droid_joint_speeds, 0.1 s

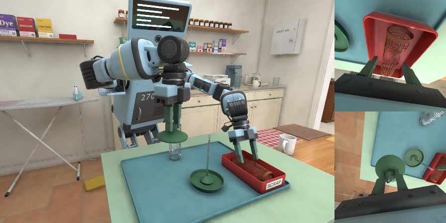R joints 120 32 -82 61 -90 104 -165, 625 -278 268, -1 0 -100, -26 97 0, 27. L joints 97 13 -80 62 -121 67 -145, 688 67 72, 41 -12 -91, 27 96 0, 67. Torso joints 433. Base. Camera 1006 -586 439, -77 58 -25, 60 80 0

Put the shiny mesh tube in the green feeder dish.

[0.00, 0.00, 0.00, -0.01, 0.00, 0.00, -0.01, 1.00, 0.23, 0.14, 0.35, 0.39, 0.61, 0.80, 0.64, 0.39, 0.000, 0.000, 0.000, 0.00]
